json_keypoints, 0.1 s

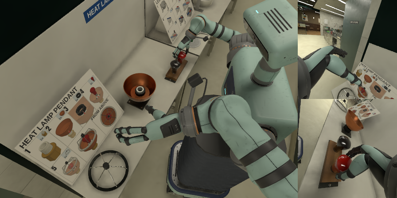R 265 -422 93, 0 0 -100, 77 64 0, 63, tips 13 2 105, 18 78 106, 4 78 105. L 387 261 515, 75 -40 -53, -54 -83 -13, 81, tips 13 10 103, 18 -89 104, 3 -89 105. Base. Camera 320 475 935, 8 -55 -83, -99 -16 0
{"right": {"points": [264.6, -421.4, 213.2, 233.3, -448.3, 93.2, 296.5, -395.2, 93.2], "thumb": [12.7, 2.4, 104.7], "index": [17.6, 77.6, 105.6], "middle": [3.5, 77.6, 105.1]}, "left": {"points": [296.8, 309.3, 578.1, 359.4, 218.9, 508.5, 413.7, 302.6, 521.3], "thumb": [12.7, 10.3, 103.3], "index": [17.8, -89.0, 104.3], "middle": [3.4, -89.5, 105.3]}, "base": [0.0, 0.0, 0.000]}

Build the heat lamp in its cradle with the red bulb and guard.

{"right": {"points": [264.8, -421.1, 211.4, 236.5, -445.8, 91.4, 293.9, -397.5, 91.4], "thumb": [12.7, 6.4, 104.6], "index": [17.7, 73.6, 105.6], "middle": [3.5, 72.6, 105.1]}, "left": {"points": [296.7, 309.2, 578.0, 359.4, 218.8, 508.4, 413.7, 302.5, 521.3]}, "base": [0.1, 0.0, 0.000]}
